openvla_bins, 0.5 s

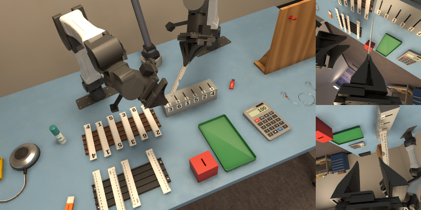R 6 -26 773, 79 10 61, -36 -72 59, 56. L 89 -136 806, -6 97 22, 89 -5 45, 1. Camera 781, -13 -65 -75

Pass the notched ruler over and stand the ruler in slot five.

126 128 130 127 125 129 190 126 99 158 145 174 90 0
